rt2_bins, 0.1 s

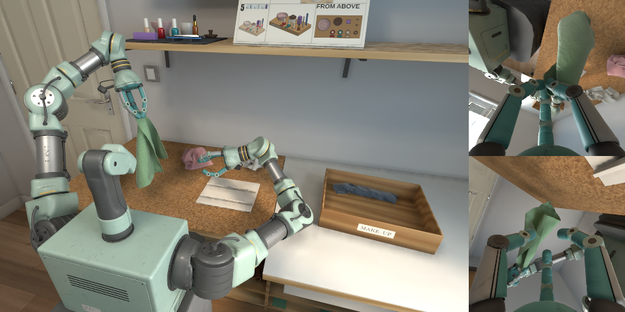R 495 -26 151, -21 93 -31, -97 -23 0, 40, tips 0 -28 147, 24 14 147, -24 14 147. L 416 173 364, -19 -36 -91, 61 68 -40, 0, tips 0 5 148, 5 -7 147, -7 -8 149. Base. Camera -332 -365 666, 85 22 -47, 25 -97 1

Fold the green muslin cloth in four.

0 128 128 128 128 128 128 183 128 128 128 128 128 128 128 128 128 128 128 128 128 128 128 247 128 128 128 128 128 128 128 128 128 128 128 128
